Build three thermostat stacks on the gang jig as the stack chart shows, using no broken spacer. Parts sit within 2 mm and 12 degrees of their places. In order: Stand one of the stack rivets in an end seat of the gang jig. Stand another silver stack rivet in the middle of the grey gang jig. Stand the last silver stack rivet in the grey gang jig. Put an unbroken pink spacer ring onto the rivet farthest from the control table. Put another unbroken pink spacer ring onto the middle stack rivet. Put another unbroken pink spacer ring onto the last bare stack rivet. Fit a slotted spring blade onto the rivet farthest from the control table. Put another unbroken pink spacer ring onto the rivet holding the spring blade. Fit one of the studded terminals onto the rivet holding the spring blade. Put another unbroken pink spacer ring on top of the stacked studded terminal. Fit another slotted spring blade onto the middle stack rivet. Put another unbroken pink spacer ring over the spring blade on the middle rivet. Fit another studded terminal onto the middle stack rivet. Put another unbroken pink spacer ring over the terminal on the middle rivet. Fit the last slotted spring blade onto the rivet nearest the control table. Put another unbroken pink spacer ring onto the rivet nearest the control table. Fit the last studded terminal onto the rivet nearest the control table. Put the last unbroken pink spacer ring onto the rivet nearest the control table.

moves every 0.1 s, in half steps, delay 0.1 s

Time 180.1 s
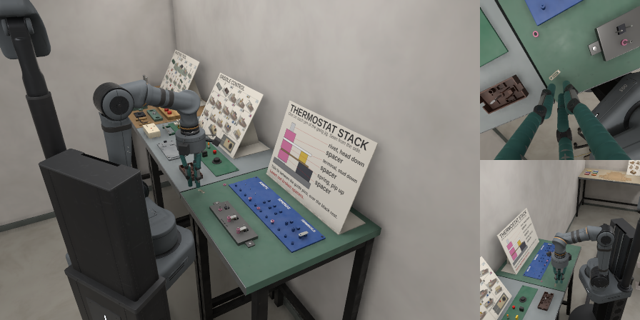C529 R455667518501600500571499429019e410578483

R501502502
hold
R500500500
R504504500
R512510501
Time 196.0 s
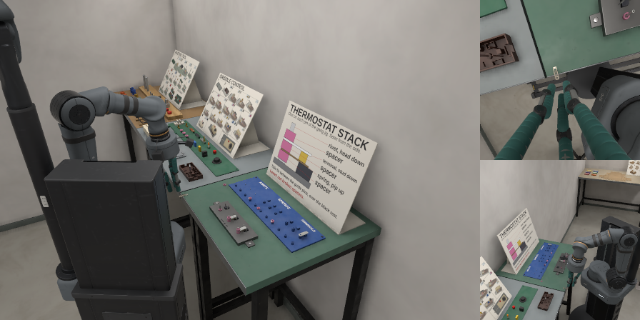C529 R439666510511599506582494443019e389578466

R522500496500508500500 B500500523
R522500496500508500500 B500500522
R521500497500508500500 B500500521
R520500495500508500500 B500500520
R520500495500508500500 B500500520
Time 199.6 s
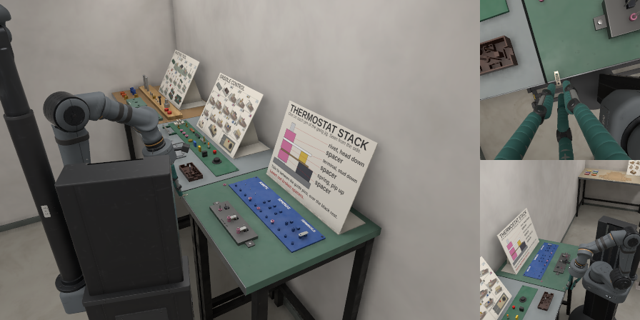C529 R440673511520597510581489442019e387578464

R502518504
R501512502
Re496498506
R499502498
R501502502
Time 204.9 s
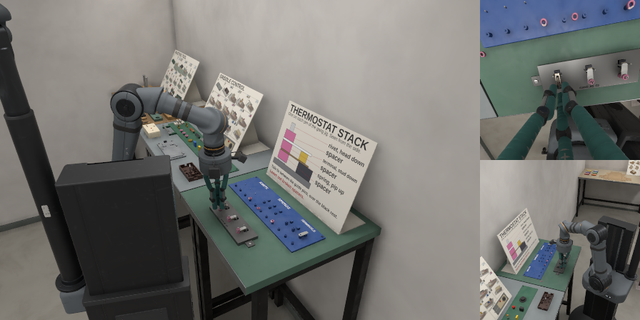C529 R479668487502600503588500452012e421580486

R497510499505500488500e476492505
R500510500504500489500e477494502
R500508500504500494500e488496503
R500506500
R500504500500500500500
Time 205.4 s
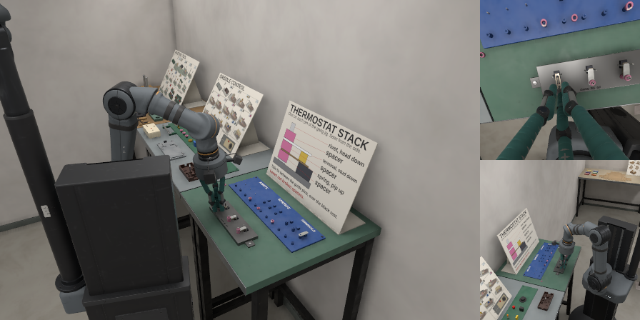C529 R479671487510599507587495452012e416579487

hold
hold
hold
R500500500500500500510
R500500500500500500507
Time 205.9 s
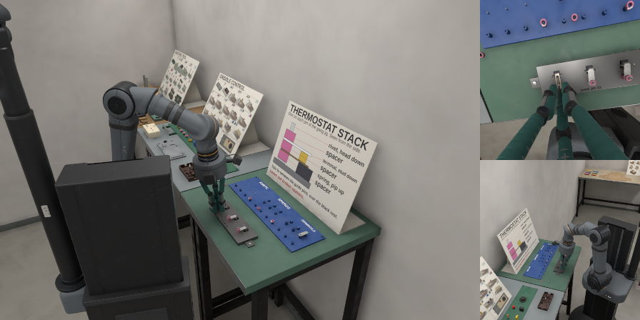C529 R479671487510599507587494452012e416578487

hold
hold
R500498500
R500480500
R500464504500496500500
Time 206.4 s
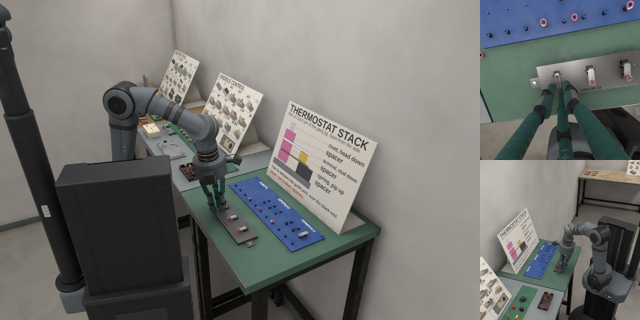C529 R479671487510599507587494452019e416578487

R503464530496478502500
R506474557493458504500
R510488580493444504500
R510496589493436504500
R509500591493434504500
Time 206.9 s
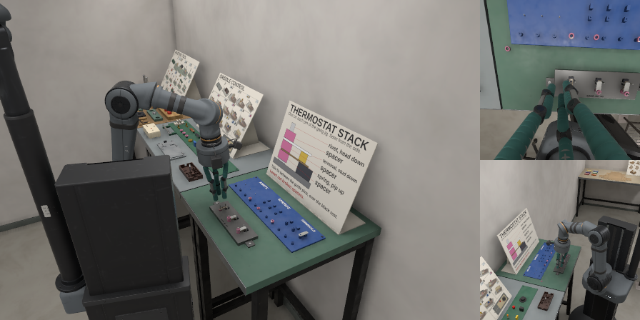C529 R480664495508600505596494471019e417579489

R508500590495434503500
R509504587496436502500
R511506582497440504500
R509512569497448504500
R507518556499460503500
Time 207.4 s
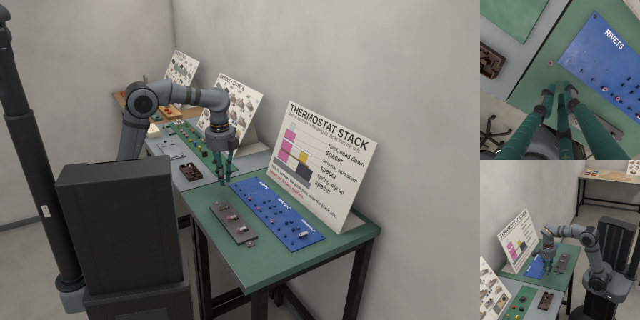C529 R482664520502600501593498536019e427582497

R503522538501474502500
R502522521501484502500
R502514508
hold
hold
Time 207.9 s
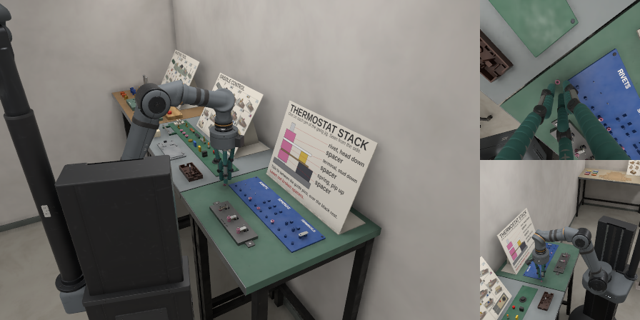C529 R483669530500600499583501556019e432584502

R500500500502500499500
hold
hold
R497508504
R495518507
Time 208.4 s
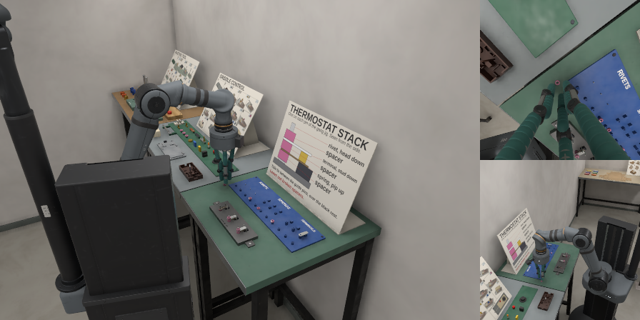C529 R483669530500600500583500556019e432584502

R493522508
R494520505
R496518502
R500514500
hold
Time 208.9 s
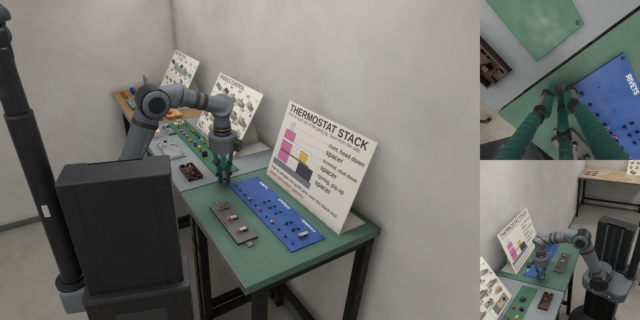C529 R481674531500600500583500556019e432585503

hold
hold
R500500500500500500481
hold
hold
hold
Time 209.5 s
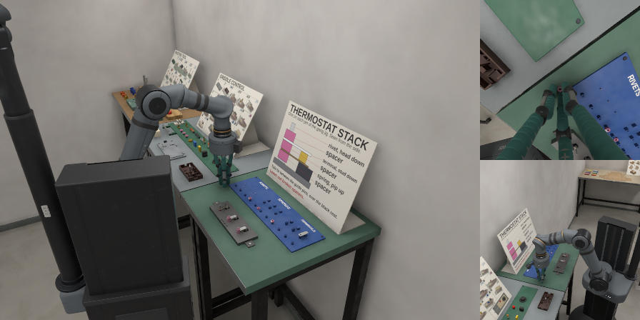C529 R482675531500600500583500556011e432585503

hold
hold
hold
hold
R500488500
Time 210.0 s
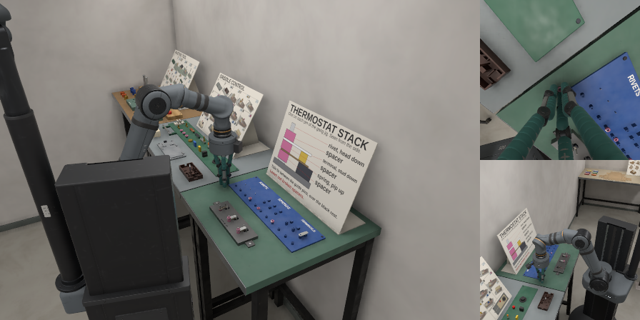C529 R482675531500600500583500556010e432585503

R501468497500498500500
R499454476497486504500
R499450443496464511500
R498460414496446515500
R500476395495436518500
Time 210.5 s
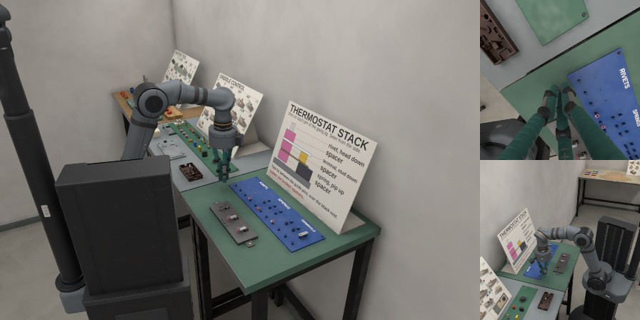C529 R482665523497600499571503570010e431583501

R498492390494432521500
R498500392497432521500
R498504401499438521500
R498506414500448518500
R498510436499460516500
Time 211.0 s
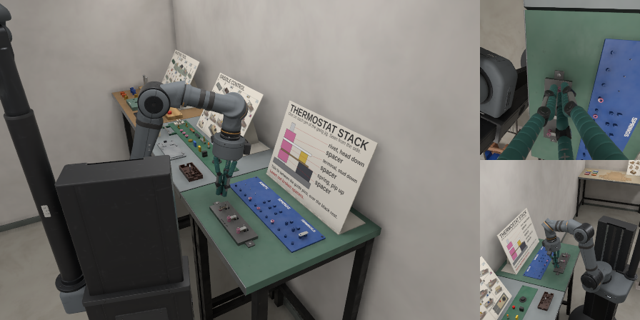C529 R482663499484598493524511596010e436581495

R498516459499474512500
R499514476500486504500
hold
R499502498
hold
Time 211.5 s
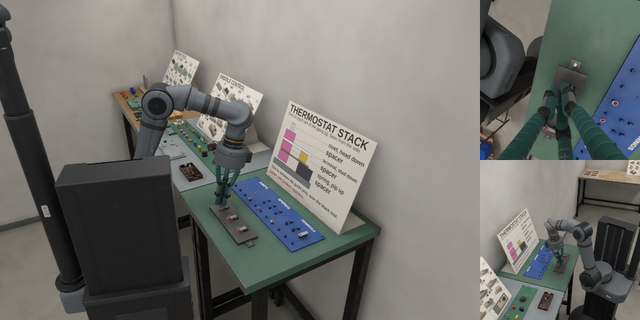C529 R481666488479597489502512599010e440581493

hold
R500502500
R500506500
hold
R497502499
R496502497
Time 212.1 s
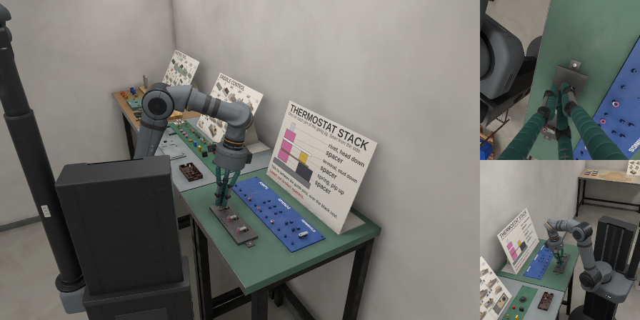C529 R481667488479597489502512599010e440581493

R495502498
R496502497505500491500
R499502498509500482500
R497500499513500476500
R497500499513500476500
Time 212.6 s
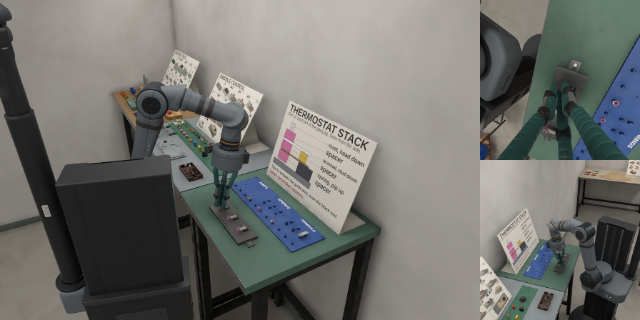C529 R481667488483598491502509600010e435580492

R500502500508500480500
R502504499505500487500
R500502500504500494500
R500500500
hold
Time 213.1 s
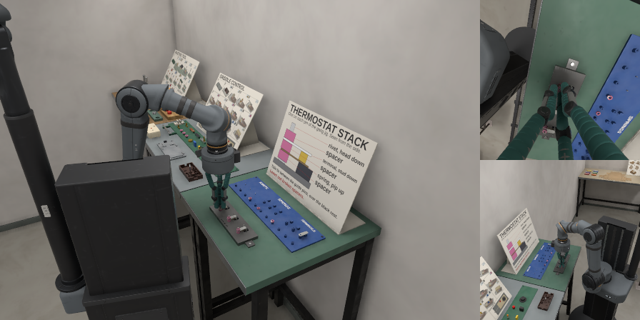C529 R480668488500600500503500600010e423579490

hold
hold
R500506500
R500512500
R500512500
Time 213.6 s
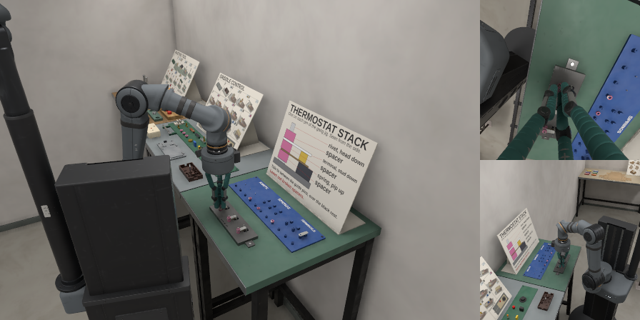C529 R480668488500600500503500600010e424579490

R500508500
hold
R500502500
hold
hold
R500500500500500500512
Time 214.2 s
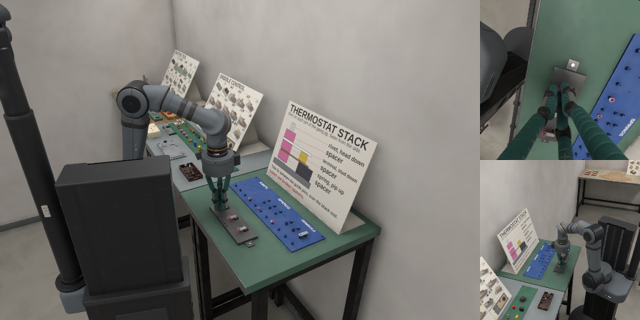C529 R480670488500600500503500600010e424579490

hold
hold
hold
R500496500
R502480499
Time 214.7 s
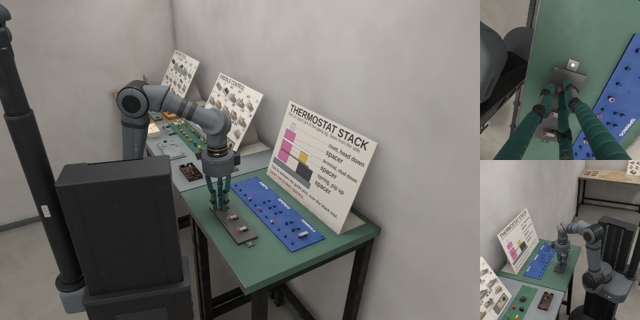C529 R480670488500600500503500600022e424579490

R507466496500506500500
R530470483500530500500
R554482469500554500500
R568494462500566500500
R571498459500570500500
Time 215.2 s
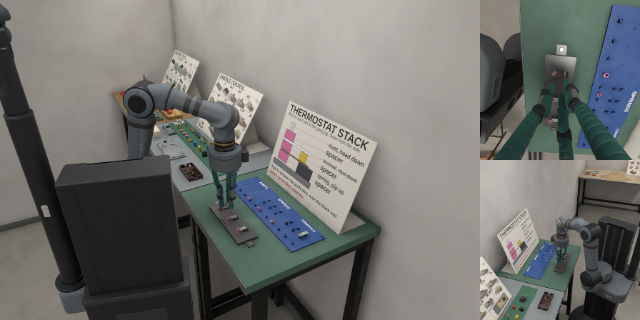C529 R489664483500600500530500595022e429579490

R571500459500572500500
R573500458500574500500
R574500460499574498500e574522479
R574498460501572497500
R571498459501572497500
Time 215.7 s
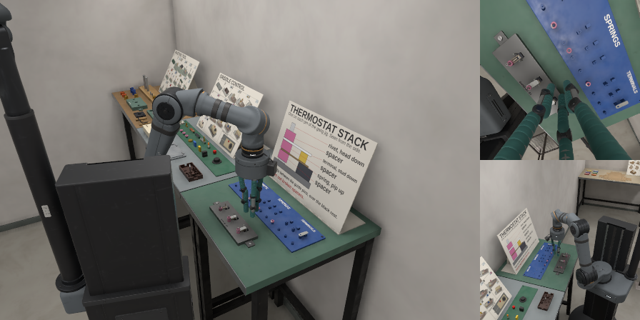C529 R506664474499600500579501561022e450583486

R573500458499572498500
R573502458499572498500
R571500459499572498500
R568500462499568498500
R565502464499564498500
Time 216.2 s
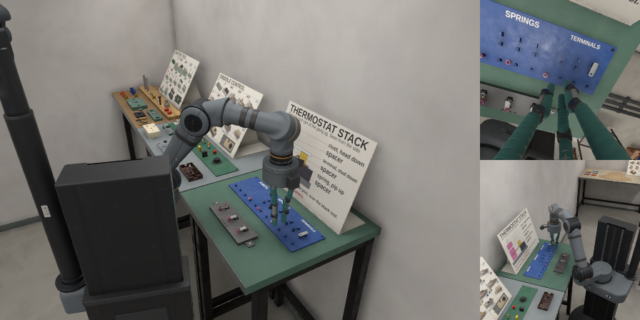C529 R527664461499600500600501491022e470589480

R556504468501556497500
R547508473501548497500
R535512481501534497500
R523514489499522498500
R511508495499512498500
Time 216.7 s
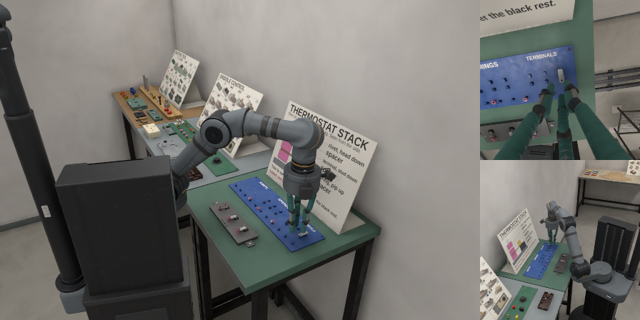C529 R539665455500600501588501452022e484595473

R504502498
hold
hold
R498512501
R497522499
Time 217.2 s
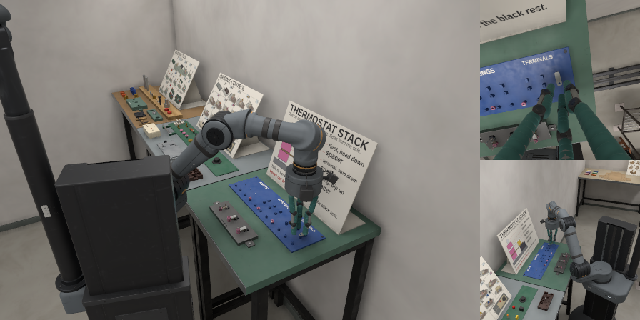C529 R541667454500600500585500447022e485596473

R499522498
R500516500
R500508500
hold
hold
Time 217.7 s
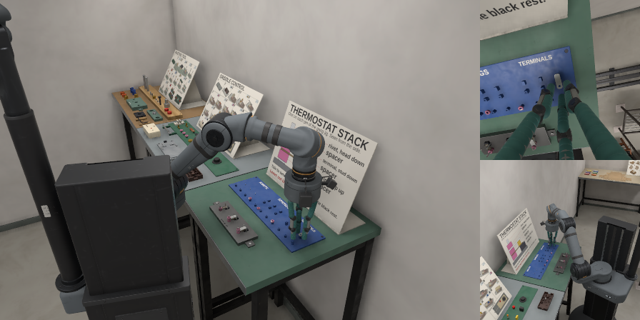C529 R541671454500600501585500447022e485597473

hold
R500500500500500500478
hold
hold
hold
hold
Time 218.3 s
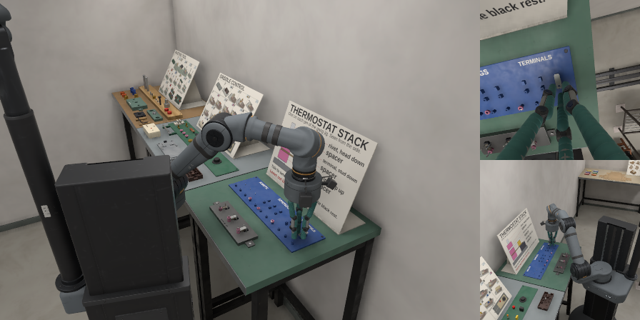C529 R541671454500600501585500447015e485597473

hold
hold
hold
hold
hold
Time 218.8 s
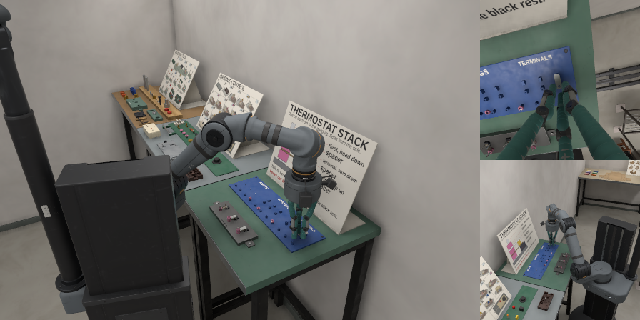C529 R541671454500600501585500447014e485597473

R496482502
R487464506499500503500
R461462521498498505500
R436472538497498508500
R421482547495500509500
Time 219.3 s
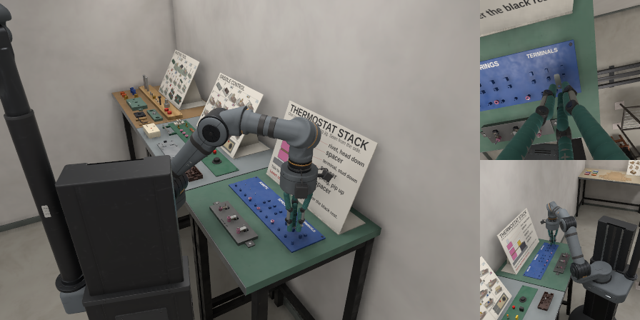C529 R535665457498600500585501448014e482594474

R416492547495500512500
R417498545494500514500
R417500545495500513500
R416502547495500512500
R415502548495500512500
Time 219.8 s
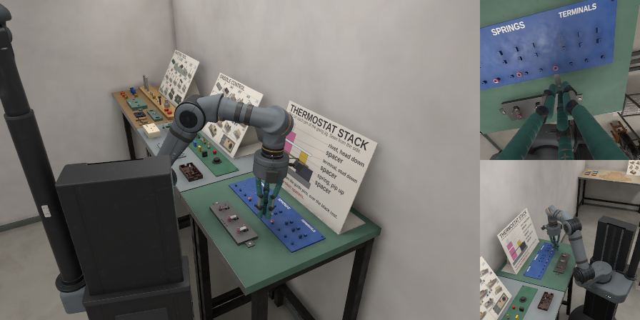C529 R516663468491599495585506448014e465588484

R416500547495500512500
R418500547495500512500
R418500547495500512500
R418502547495500512500
R428504539496500511500
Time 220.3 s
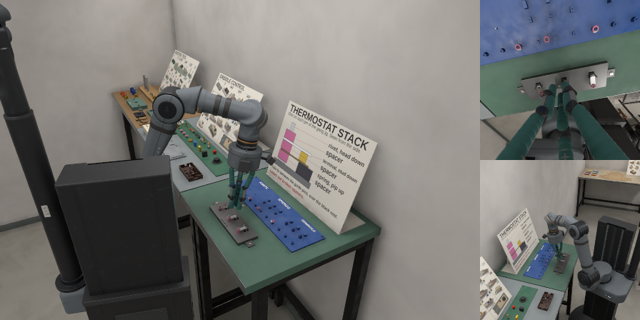C529 R491663481481598489584511447014e448583491

R442508531498500510500
R463514520499500507500
R479518512
R492512506
hold
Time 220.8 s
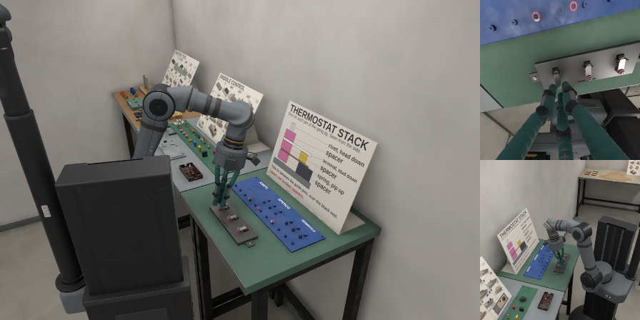C529 R480666487476596487584514448014e441582493

hold
hold
R500504500
R500506500
R499506498
R498502496
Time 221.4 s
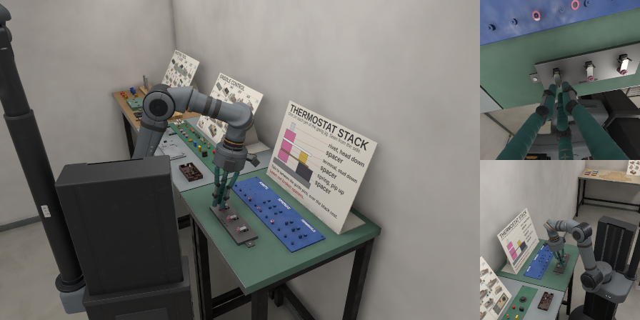C529 R480667487476596488584515447014e441582493

R496502497
R495502498
R497502499501500497500
R498502501502500495500
R500502500505500491500
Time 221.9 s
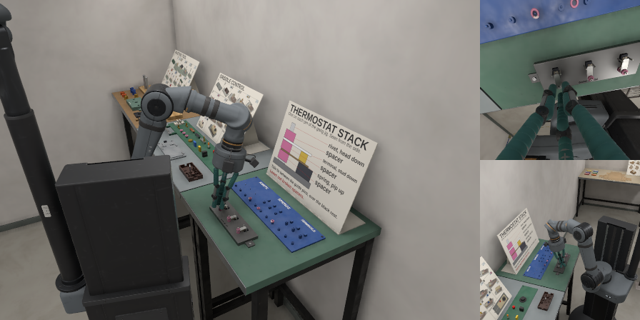C529 R479668487477597488584513447014e439582493

R500502500505500488500
R500502500507500488500
R500502500508500485500
R500502500
hold
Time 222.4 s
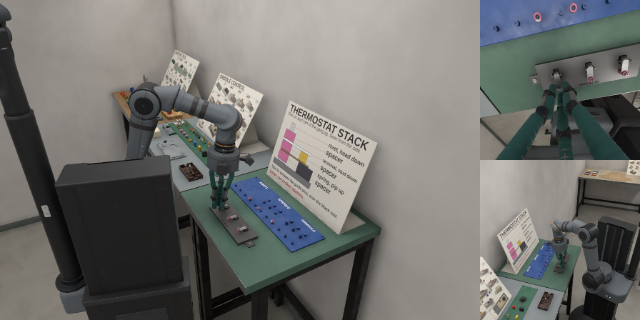C529 R479668487488599494585507448014e432580491

R503500501500500500500
hold
hold
R499502498504500494500
R497504499507500488500
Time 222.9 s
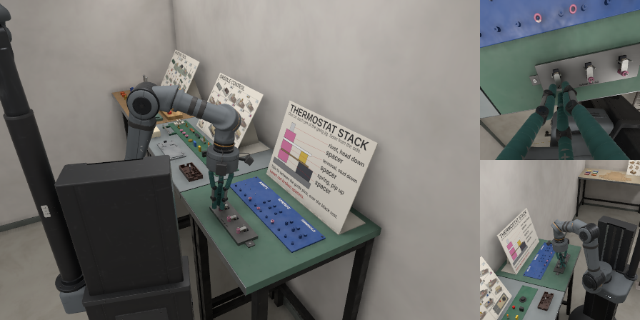C529 R479668487489599495585507448014e431580491

R497504499508500485500e460498486
R497504499506500486500
R499504498
R501504502501500497500
R503504501
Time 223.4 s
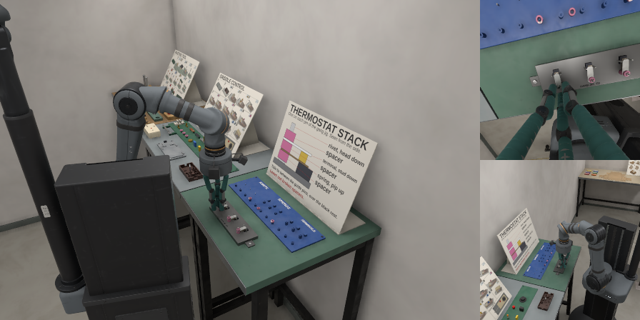C529 R479669487500600500586501448014e423579488

hold
hold
R500502500500500500510
R500502500500500500507
hold
hold
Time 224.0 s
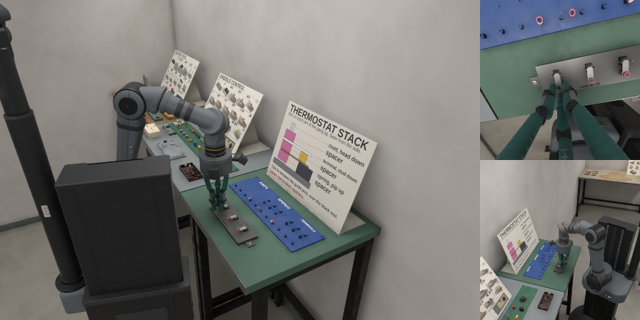C529 R479669487500600501586500448015e422579488

R501492502500498500500
R503474501500496500500
R513468500498480501500
R527480500499456503500
R538494504501438502500
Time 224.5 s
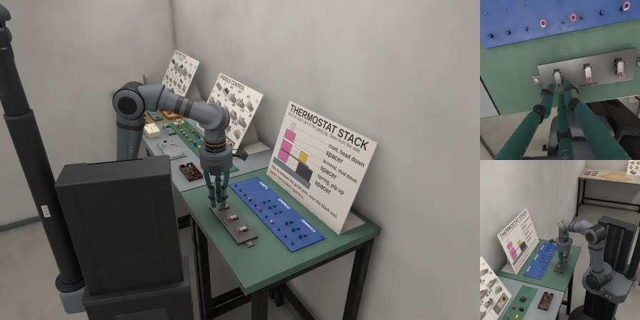C529 R480665487500600500589500454021e422579489

R542498504500432500500
R540498505500430500500
R542498504502428499500
R544500503502428499500
R544500503501428497500
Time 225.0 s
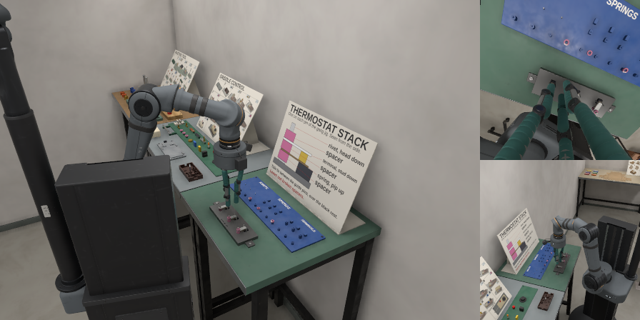C529 R490664488499600500599501514021e433581489

R542500504499428498500
R540500505500428500500
R543502506502428499500
R542502504502428499500
R542502504500430500500
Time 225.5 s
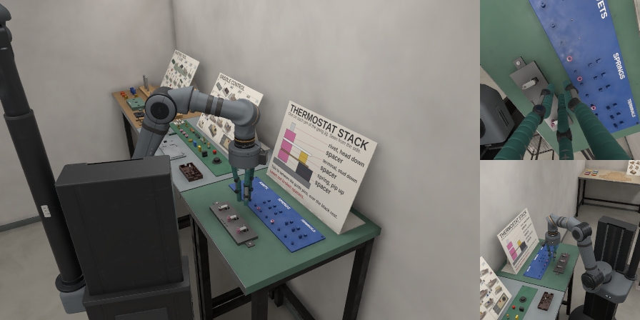C529 R502664489499600500569500572021e444584490

R540504505499432498500
R536508505501440497500
R530506501502450499500
R523508502500460500500
R519512502500470500500
